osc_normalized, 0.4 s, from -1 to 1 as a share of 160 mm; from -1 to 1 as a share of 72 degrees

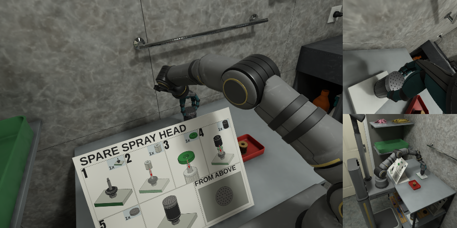R 626 36 128, -1 0 -100, 37 -93 0, 48, tips 13 9 105, 18 70 105, 3 69 106. Base. Camera 4 336 575, 79 -28 -55, -40 -91 -10

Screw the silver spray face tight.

[-0.001, -0.001, 0.000, 0.001, -0.002, 0.084, -0.36, 0.000, -0.047, 0.001, 0.003, 0.041, 0.001, -0.002, 0.041, 0.002, 0.000, 0.000, 0.000]
